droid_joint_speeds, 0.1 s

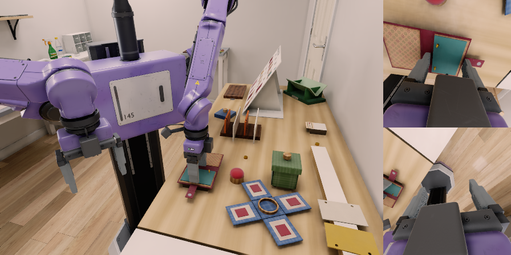R joints 152 58 47 130 -29 -99 88, 368 -210 977, 0 0 -100, 0 -100 0, 94. L joints 154 1 37 130 -21 -39 110, 337 66 848, 0 0 -100, 65 -76 0, 72. Torso joints 658. Base. Camera 831 -232 1303, -77 44 -47, 52 85 -5

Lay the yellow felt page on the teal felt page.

[0.00, 0.01, 0.00, 0.00, 0.00, 0.00, -0.01, 0.00, 0.16, 0.15, 0.08, -0.02, 0.18, -0.29, 0.00, 0.23, 0.000, 0.000, 0.000, 0.00]
